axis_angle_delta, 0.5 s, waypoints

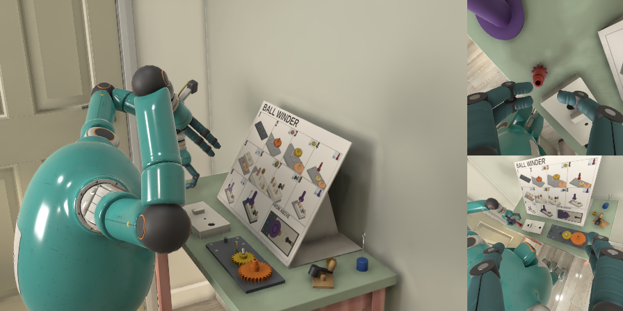R 222 -197 1336, 44 60 -67, 55 -77 -32, 126, tips 0 -75 146, 12 74 147, -12 74 147. L 292 340 975, 2 -1 -100, 87 -50 2, 33, tips 0 26 130, 12 -25 131, -12 -25 131. Base. Camera -34 -1433 1722, 27 90 -33, 96 -29 -3

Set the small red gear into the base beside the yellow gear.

right position: 0.0 0.0 0.0
left position: -0.2 1.6 -0.2; rotation: 0.67 0.74 -0.04 1.4; gripper: 3.3; thumb: 0.0 0.1 0.0; index: 0.0 0.0 0.0; middle: 0.0 0.0 0.0
base: 0.0 0.0 0.0
